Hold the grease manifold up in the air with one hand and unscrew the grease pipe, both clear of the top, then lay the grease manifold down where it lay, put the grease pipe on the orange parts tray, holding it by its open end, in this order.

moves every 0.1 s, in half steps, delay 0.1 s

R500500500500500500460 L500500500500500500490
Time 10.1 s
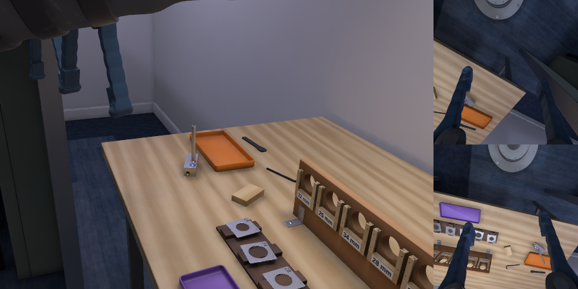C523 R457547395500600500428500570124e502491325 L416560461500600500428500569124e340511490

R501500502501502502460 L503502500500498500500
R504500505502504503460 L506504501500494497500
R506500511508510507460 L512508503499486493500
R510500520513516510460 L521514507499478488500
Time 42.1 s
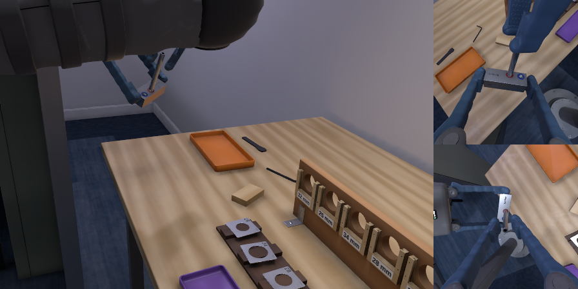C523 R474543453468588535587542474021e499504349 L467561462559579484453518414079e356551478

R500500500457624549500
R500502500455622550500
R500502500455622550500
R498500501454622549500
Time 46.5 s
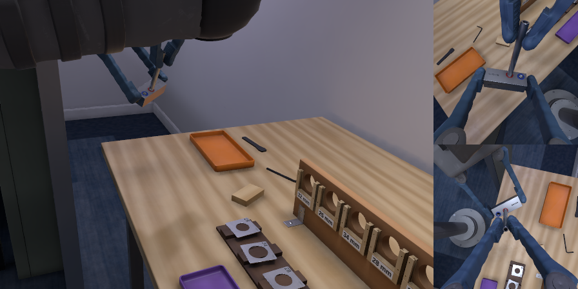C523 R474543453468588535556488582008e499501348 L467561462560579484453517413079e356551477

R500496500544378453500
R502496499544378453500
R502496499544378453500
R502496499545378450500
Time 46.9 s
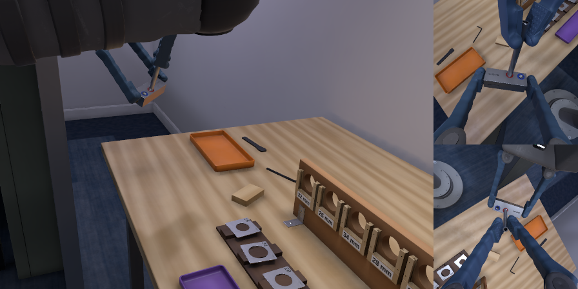C523 R474543453468588535485459590008e499500348 L467561461560579484453518413079e356551477

R502496499541384452500
R502496499530416467500
R502496499516454482500
R502496499507482492500
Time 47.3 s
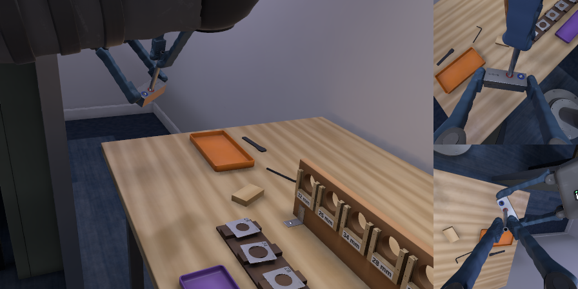C523 R474543453468588535430453554008e498500348 L467561461560579484453518414079e356551477

hold
hold
hold
R502498499500502500513
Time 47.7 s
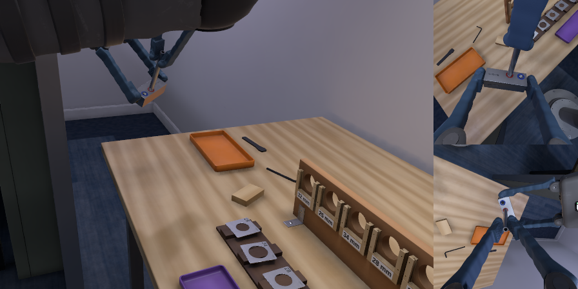C523 R474543453468588535426454549008e499500348 L467561461560579484453518414079e356551477

hold
hold
hold
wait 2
R500502500492520509500
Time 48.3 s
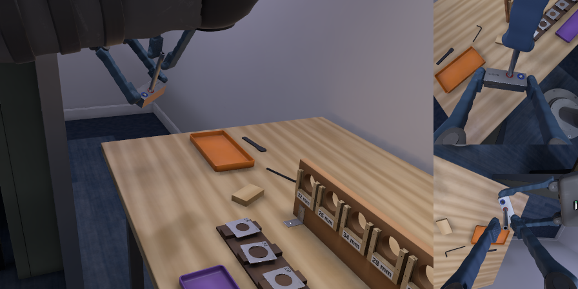C523 R474543453469588536427454550021e499499348 L467561462559579484453518413079e356551477

R500502500479558524500
R500500500466592537500
R500500500459612545500
R498500501457620546500
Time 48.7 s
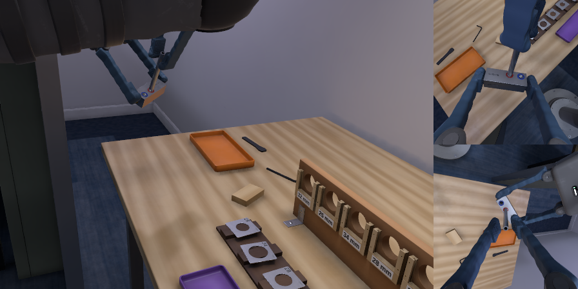C523 R475543453468588535455453576021e498500348 L467561462559579484453518413079e356551478

R500500500457622549500
R500500500457622549500
R500500500457624549500
R500502500457624549500
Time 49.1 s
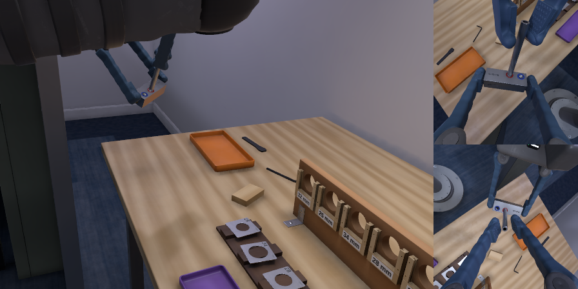C523 R475543453468588535527473592021e499501348 L467561462559579484453518414079e356551478

R500502500457624549500
R500502500457622549500
R500500500455622550500e499514506
R498500501455622550500
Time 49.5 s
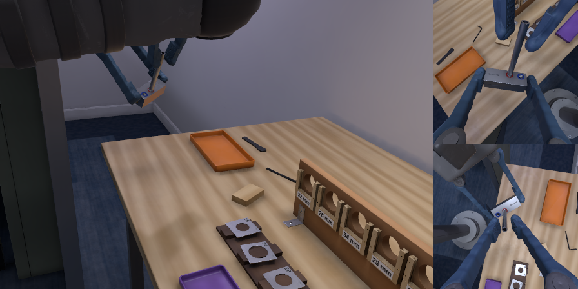C523 R475543453468588536584509553021e499502348 L467561462559579484453518414079e356551478

R498500501456622547500
R500500500456622547500
R499500498456622547500
R500502500457624549500
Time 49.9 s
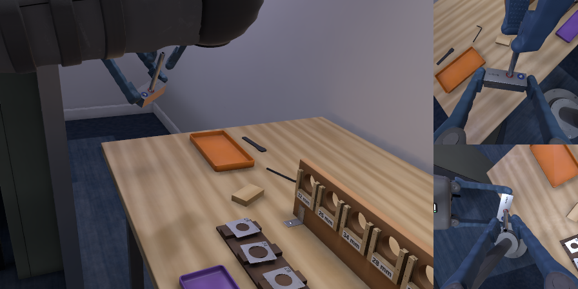C523 R474543453468588535590539483021e499504349 L467561462559579484453518414079e356551478

R500502500457624549500
R500500500457624549500
R500500500457622549500
R500500500455622550500
